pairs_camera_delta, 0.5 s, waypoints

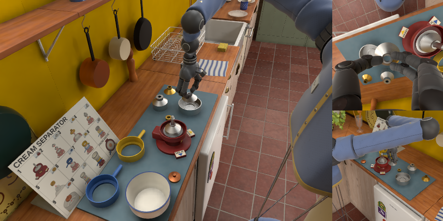R 115 -83 1191, 5 75 65, -68 51 -53, 16, tips 0 -22 160, 15 16 160, -15 16 161. Base. Camera 1819, -5 -77 -64

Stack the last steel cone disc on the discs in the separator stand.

position x=-83 y=+59 z=-121 rotation rx=-0.4 ry=-0.1 rz=+0.1 grip=-14 thumb thumb_x=+0 thumb_y=+9 thumb_z=-4 index index_x=+0 index_y=-6 index_z=-3 middle middle_x=+0 middle_y=-7 middle_z=-3 | base forward=+0 left=+0 turn_left=+0.0
